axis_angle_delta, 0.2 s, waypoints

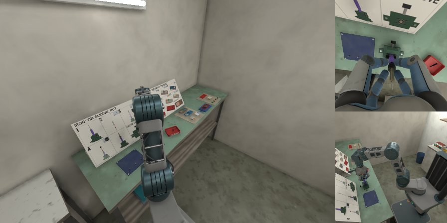R 531 -279 148, 0 0 -100, -55 -83 1, 28, tips 0 -23 157, 24 0 158, 0 23 157, -23 0 157. Base. Camera 0 97 733, 56 -61 -56, -74 -68 0

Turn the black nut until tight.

position: 0.0 0.0 0.0; rotation: 0.01 0.01 1.00 27.5; gripper: 2.9; thumb: 0.0 0.0 0.0; index: 0.0 0.0 0.0; middle: 0.0 0.1 0.1; ring: 0.0 0.0 0.0
base: 0.0 0.0 0.0
